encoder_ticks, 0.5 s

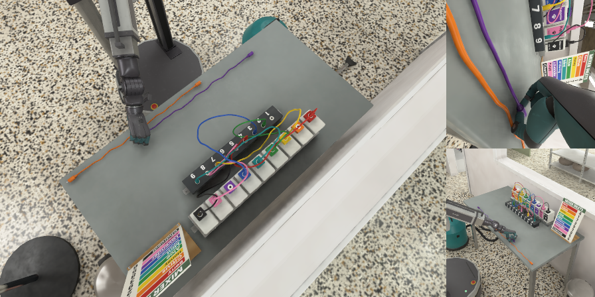R joints 30 63 41 -33 -13 -16, 565 -345 1, 2 -64 -77, 100 2 0, 0, tips 17 35 105, 19 58 103, 7 32 72, -8 29 66, -17 30 57. Torso joints 662. Base. Camera 1008 -258 948, -20 18 -96, 61 79 2
2388,2763,41,1673,1898,1864,0,17,35,105,19,58,103,7,32,72,-8,29,66,-17,30,57,662,0,0,2048

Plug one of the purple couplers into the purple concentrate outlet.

2380,2841,20,1720,1872,1903,0,18,45,99,21,48,99,7,33,70,-8,28,62,-17,31,57,662,0,0,2048
